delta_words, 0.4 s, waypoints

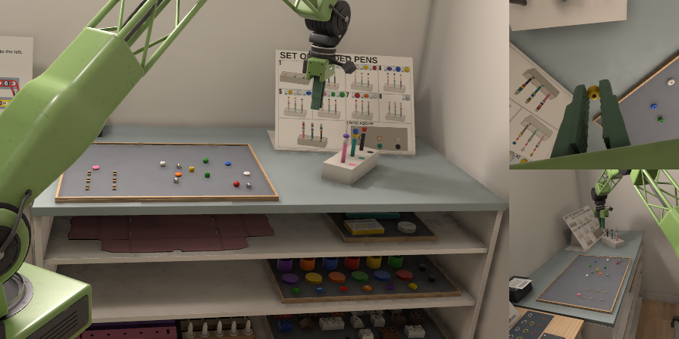R 193 419 1592, -1 100 0, -35 -1 -94, 15. Base. Camera 579, 3 35 94, 100 -8 0

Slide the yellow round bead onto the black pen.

R right 141 up 8 away 37 cw 1 close 2 B500500500
